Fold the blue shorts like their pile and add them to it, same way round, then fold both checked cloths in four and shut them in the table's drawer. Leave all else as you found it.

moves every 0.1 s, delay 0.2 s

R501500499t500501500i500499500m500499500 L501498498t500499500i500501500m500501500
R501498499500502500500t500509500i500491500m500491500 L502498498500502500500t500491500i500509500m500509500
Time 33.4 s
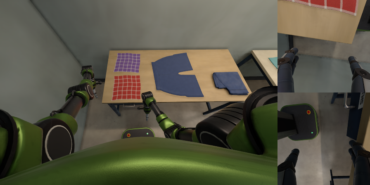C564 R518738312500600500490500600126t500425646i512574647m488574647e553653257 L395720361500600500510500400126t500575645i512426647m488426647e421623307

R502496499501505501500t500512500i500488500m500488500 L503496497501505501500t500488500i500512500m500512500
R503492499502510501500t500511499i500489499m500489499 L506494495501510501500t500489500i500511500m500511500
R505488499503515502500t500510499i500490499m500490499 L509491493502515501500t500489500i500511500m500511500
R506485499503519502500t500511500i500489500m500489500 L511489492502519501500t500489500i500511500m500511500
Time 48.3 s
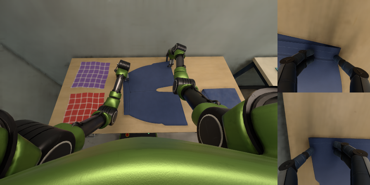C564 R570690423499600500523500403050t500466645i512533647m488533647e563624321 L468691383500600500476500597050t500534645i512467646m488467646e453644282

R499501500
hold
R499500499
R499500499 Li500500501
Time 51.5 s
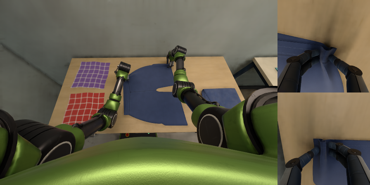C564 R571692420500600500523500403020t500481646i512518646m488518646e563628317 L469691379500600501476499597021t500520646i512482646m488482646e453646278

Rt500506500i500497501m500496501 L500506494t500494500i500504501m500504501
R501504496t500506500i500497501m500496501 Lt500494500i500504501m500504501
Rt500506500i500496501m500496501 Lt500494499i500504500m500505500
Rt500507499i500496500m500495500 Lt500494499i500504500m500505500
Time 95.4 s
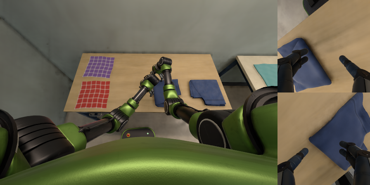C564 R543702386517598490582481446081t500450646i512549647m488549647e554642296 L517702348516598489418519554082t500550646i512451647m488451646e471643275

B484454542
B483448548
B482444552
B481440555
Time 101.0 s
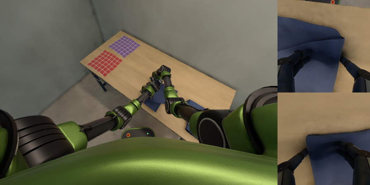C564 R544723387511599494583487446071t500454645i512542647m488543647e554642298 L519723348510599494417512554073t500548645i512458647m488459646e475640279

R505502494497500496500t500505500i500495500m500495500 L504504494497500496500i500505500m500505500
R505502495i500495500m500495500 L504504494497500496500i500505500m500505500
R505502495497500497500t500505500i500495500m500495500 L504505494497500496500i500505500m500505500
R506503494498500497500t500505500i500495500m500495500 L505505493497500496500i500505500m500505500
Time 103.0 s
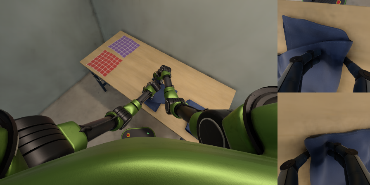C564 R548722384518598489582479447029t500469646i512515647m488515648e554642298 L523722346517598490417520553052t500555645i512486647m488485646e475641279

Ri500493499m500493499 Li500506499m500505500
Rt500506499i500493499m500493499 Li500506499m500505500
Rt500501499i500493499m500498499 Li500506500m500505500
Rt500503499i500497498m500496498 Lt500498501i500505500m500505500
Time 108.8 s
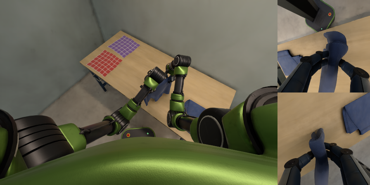C564 R561669359512597481549478416006t500482643i512505646m488506646e556650278 L522669335511597480451523584008t500532644i512507644m488507643e471644272

R509478473501514501500 L501478493501515501500
R509479472501514500500 L501479493501514501500
R508480473501513500500 L500481494501513501500
R508483475501512500500 L500483495501512500500
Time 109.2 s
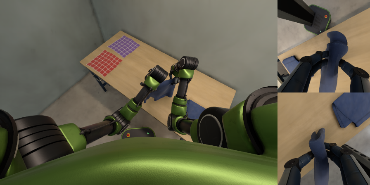C564 R565661350507598481534480408006t500482643i512505646m488505646e557651273 L523662333507598480467521592008t500531644i512507644m488507643e472644272

R506486479500510500500 L500487496501509500500
R504490485500507500500 L500490496501507500500
R502494491500504500500
hold
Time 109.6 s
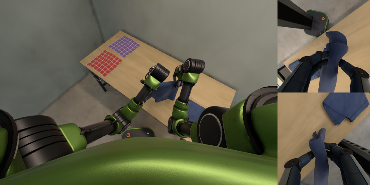C564 R568656343504598481522481404006t500482643i512505646m488505646e557651269 L523657332504598481478520596008t500531644i512507644m488507643e473643273

hold
hold
hold
hold
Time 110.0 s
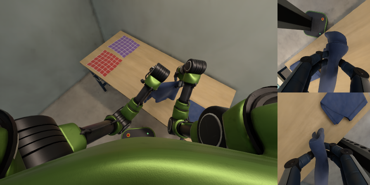C564 R568656342504598481520481404006t500482643i512505646m488505646e557651269 L523656332504598481480520596008t500531644i512507644m488507643e473643273

hold
hold
hold
hold
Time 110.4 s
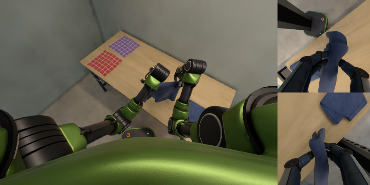C564 R568656342504598481520481404006t500482643i512505646m488505646e557651269 L523656332504598481480520596008t500531644i512507644m488507643e473643273

hold
hold
hold
B500500499
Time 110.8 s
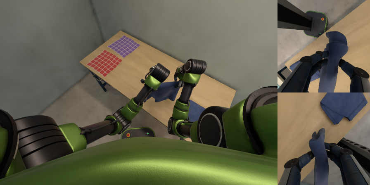C564 R568656342504598481520481404006t500482643i512505646m488505646e557651269 L523657332504598481480520596008t500531644i512507644m488507643e473643273

B500500492
B500500481
B500500469
B500500459
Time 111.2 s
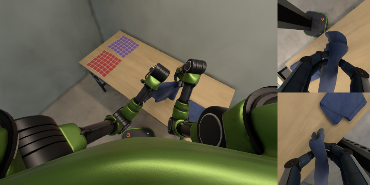C564 R568656342504598481520481404006t500482643i512505646m488505646e557651269 L523657332504598481480520596008t500531644i512507644m488507643e474643273

B500500450
B500500442
B500500434
B500500428
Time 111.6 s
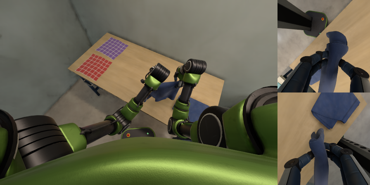C564 R568656342504598481520481404006t500482643i512505646m488505646e557651269 L523657332504598481480520596008t500531644i512507644m488507643e473643273

B500500424
B500500422
B500500422
B500500423
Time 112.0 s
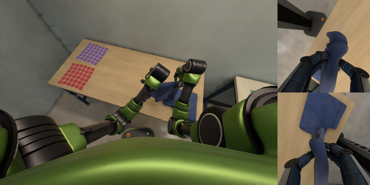C564 R568656342504598481520481404006t500482643i512505646m488505646e557651269 L523657332504598481480520596008t500531644i512507644m488507643e473643273

B500500425
B500500429
B500500435
B500500442
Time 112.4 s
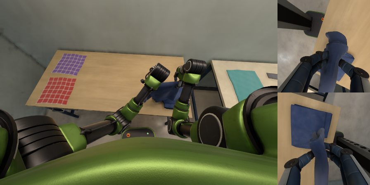C564 R568656342504598481520481404006t500482643i512504646m488505646e557651269 L523657332504598481480520596008t500531644i512507644m488507643e473643273

B500500451
B500500461
B500500472
B500500483
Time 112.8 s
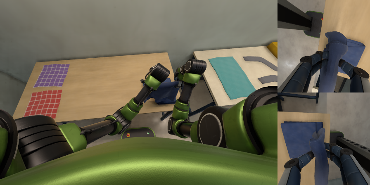C564 R568656342504598481520481404006t500482643i512504646m488505646e557651269 L523657332504598481480520596007t500531644i512507644m488507643e473643273

B500500493
hold
hold
hold
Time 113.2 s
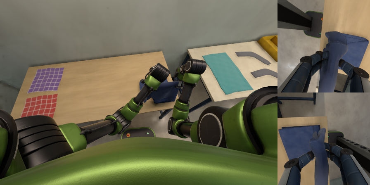C564 R568656342504598481520481404006t500482643i512504646m488505646e557651269 L523657332504598481480520596007t500531644i512507644m488507643e473643273

hold
hold
hold
hold
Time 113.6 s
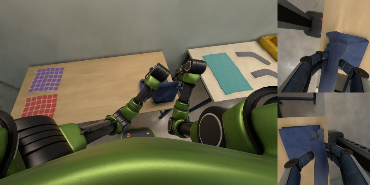C564 R568656342504598481520481404006t500482643i512504646m488505646e557651269 L523657332504598481480520596007t500531644i512507644m488507643e473643273

hold
hold
hold
hold
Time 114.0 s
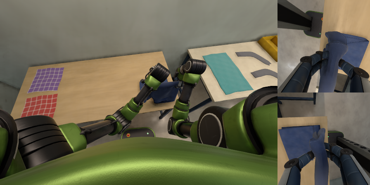C564 R568656342504598481520481404006t500482643i512504646m488505646e557651269 L523657332504598481480520596007t500531644i512507644m488507643e473643273

hold
hold
hold
hold
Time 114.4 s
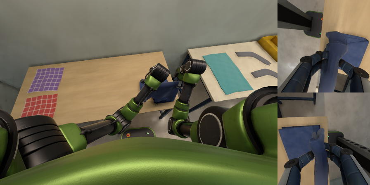C564 R568656342504598481520481404006t500482643i512504646m488505646e557651269 L523657332504598481480520596007t500531644i512507644m488507643e473643273

hold
hold
hold
hold
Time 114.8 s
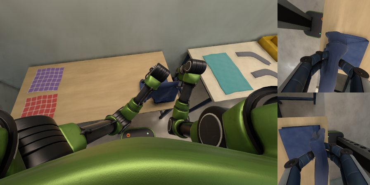C564 R568656342504598481520481404006t500482643i512504646m488505646e557651269 L523657332504598481480520596007t500531644i512507644m488507643e473643273

hold
hold
hold
hold
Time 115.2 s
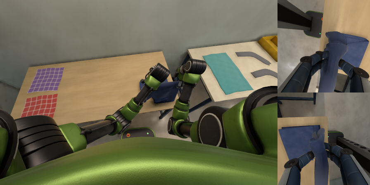C564 R568656342504598481520481404006t500482643i512504646m488505646e557651269 L523657332504598481480520596007t500531644i512507644m488507643e473643273

hold
R499503499 L499504499
R499509501499501500500 L499509500
R499518503 L499517503499501500500
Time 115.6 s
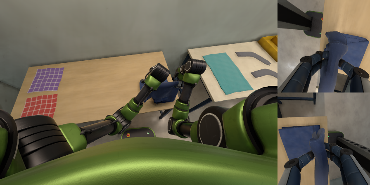C564 R568656342504598481520481404006t500482643i512504646m488505646e557651269 L523657332504598481480520596007t500531644i512507644m488507643e473643273

R499524506498501499500 L499523505498501499500
R499527508498501499500 L499527508498501499500
R499527510 L499527510
R498526513 L498526512
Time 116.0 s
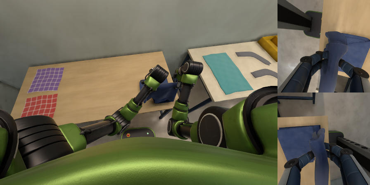C564 R568664344504598479519478404006t500482643i512504646m488505646e556652267 L523664334504598478481522596007t500531644i512507644m488507643e471644272

R497525515 L497524514
R496524517 L497523515
R496522519 L496522517
R496521520 L496521518
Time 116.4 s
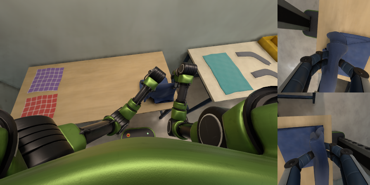C564 R567673349504597478519477404006t500482643i512504646m488505646e556652267 L523674339504597478481523596007t500531644i512507644m488507643e470644273

R496521520 L496521518
R496522520 L496521518
R496522520 L496521518
R496522519 L497522517
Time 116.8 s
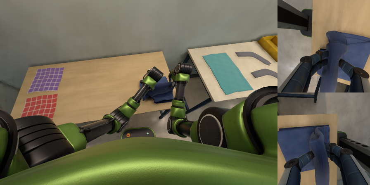C564 R566681356504597478519477405006t500482643i512504646m488505646e556651271 L522681345504597478481523596007t500531644i512507644m488507643e470643275

R496522519 L497522517
R496522519 L497522517
R496522519 L496522517
R496522519 L496522517
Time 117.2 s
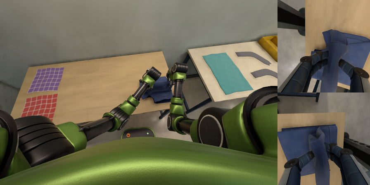C564 R565690364504597478519477404006t500482643i512504646m488505646e557650275 L521690352504597478481522596007t500531644i512507644m488507643e471642278

R496522519 L496521518
R496522519 L497521518
R496521520 L497522518
R496521520 L496521518
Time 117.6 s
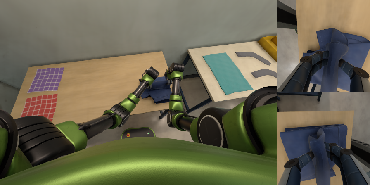C564 R564698371504597478519477404006t500482643i512504646m488505646e557649281 L520698359504597478481523596007t500531644i512507644m488507643e472640282

R496520521 L496521518
R495521520 L496520519
R495520521 L496519519
R495518520 L495517518
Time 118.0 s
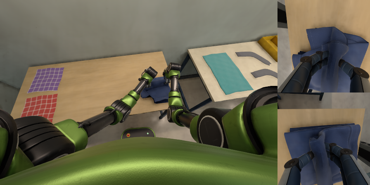C564 R562706378504597478519477404006t500482643i512504646m488505646e557646287 L519705365504597478481523596007t500531644i512507644m488507643e473636288

R496516518 L496515517
R497512514 L497512513
R497508510 L497509509
R498504505
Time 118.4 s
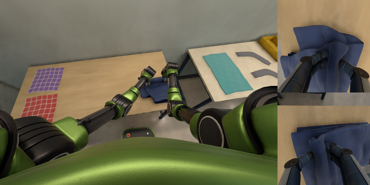C564 R561712385504597478519477404006t500482643i512505646m488505646e557643294 L518711372504597478481523596007t500531644i512507644m488507643e476631295

R499502503
hold
hold
hold
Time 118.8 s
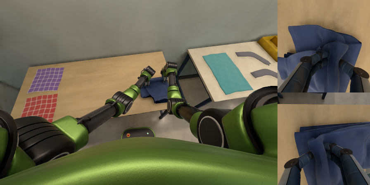C564 R561713387504597478519478404006t500482643i512505646m488506646e557642297 L517712373505598478481522596007t500531644i512506644m488507643e476629297

R499500502 L499499502
R499499504t500510497i500493496m500492496 L498498504t500491498i500501498m500500499
R498497507t500487503i500521503m500520503 L497496508499501500500t500508502i500471506m500470507
R497496510t500465504i500543503m500540504 L496496511t500524502i500449505m500449506
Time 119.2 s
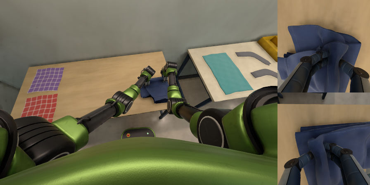C564 R561713388504597478519478404007t500482643i512505646m488506646e557642298 L517712374505598478481522596008t500531644i512506644m488506643e476629298

R497496512t500460502i500549500m500545501 L496496514t500528502i500446503m500446503
R497496512t500470499i500536498m500539497 L497496514t500521500i500455497m500455497
R497496511t500487498m500524496 L496496513t500509499i500463491m500463491
R497495511m500509497 L496496513i500482495m500483495
